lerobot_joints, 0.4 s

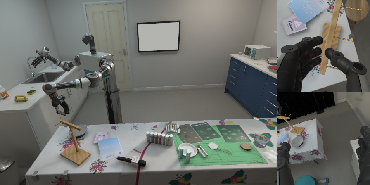R joints -1 63 47 102 -71 86 -110, 453 -490 614, 68 59 -44, 55 -80 -21, 126, tips 0 -75 145, 23 74 147, 0 74 147, -23 74 147. L joints 86 30 -77 52 -121 112 33, 675 376 390, -13 42 -90, 95 30 0, 5, tips 0 12 144, 23 -11 147, 0 -11 147, -23 -11 147. Torso joints 827. Base. Camera 1142 1556 1081, -68 -59 -44, -63 77 -5
{"right_j1.pos": -1.4, "right_j2.pos": 63.1, "right_j3.pos": 47.2, "right_j4.pos": 102.2, "right_j5.pos": -71.0, "right_j6.pos": 85.7, "right_j7.pos": -109.7, "right_grip.pos": 100, "right_thumb_x.pos": 0.0, "right_thumb_y.pos": -75.3, "right_thumb_z.pos": 145.1, "right_index_x.pos": 23.0, "right_index_y.pos": 73.6, "right_index_z.pos": 146.7, "right_middle_x.pos": 0.0, "right_middle_y.pos": 73.6, "right_middle_z.pos": 146.7, "right_ring_x.pos": -23.0, "right_ring_y.pos": 73.6, "right_ring_z.pos": 146.7, "left_j1.pos": 86.3, "left_j2.pos": 30.4, "left_j3.pos": -77.1, "left_j4.pos": 52.2, "left_j5.pos": -121.1, "left_j6.pos": 111.9, "left_j7.pos": 32.9, "left_grip.pos": 4, "left_thumb_x.pos": 0.0, "left_thumb_y.pos": 11.6, "left_thumb_z.pos": 144.2, "left_index_x.pos": 23.0, "left_index_y.pos": -10.6, "left_index_z.pos": 146.9, "left_middle_x.pos": 0.0, "left_middle_y.pos": -11.2, "left_middle_z.pos": 146.6, "left_ring_x.pos": -23.0, "left_ring_y.pos": -10.7, "left_ring_z.pos": 146.9, "t1.pos": 827.0, "forward.pos": 0.0, "left.pos": 0.0, "turn_left.pos": 0.0}

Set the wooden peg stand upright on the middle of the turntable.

{"right_j1.pos": -1.5, "right_j2.pos": 63.0, "right_j3.pos": 47.1, "right_j4.pos": 102.2, "right_j5.pos": -71.0, "right_j6.pos": 85.7, "right_j7.pos": -109.7, "right_grip.pos": 100, "right_thumb_x.pos": 0.0, "right_thumb_y.pos": -75.3, "right_thumb_z.pos": 145.1, "right_index_x.pos": 23.0, "right_index_y.pos": 73.6, "right_index_z.pos": 146.8, "right_middle_x.pos": 0.0, "right_middle_y.pos": 73.6, "right_middle_z.pos": 146.8, "right_ring_x.pos": -23.0, "right_ring_y.pos": 73.6, "right_ring_z.pos": 146.8, "left_j1.pos": 85.9, "left_j2.pos": 30.8, "left_j3.pos": -78.3, "left_j4.pos": 52.4, "left_j5.pos": -120.7, "left_j6.pos": 110.1, "left_j7.pos": 31.7, "left_grip.pos": 24, "left_thumb_x.pos": 0.0, "left_thumb_y.pos": 26.2, "left_thumb_z.pos": 145.1, "left_index_x.pos": 23.0, "left_index_y.pos": -24.9, "left_index_z.pos": 146.9, "left_middle_x.pos": 0.0, "left_middle_y.pos": -24.4, "left_middle_z.pos": 146.6, "left_ring_x.pos": -23.0, "left_ring_y.pos": -24.9, "left_ring_z.pos": 146.9, "t1.pos": 827.8, "forward.pos": -0.1, "left.pos": 0.1, "turn_left.pos": 0.0}
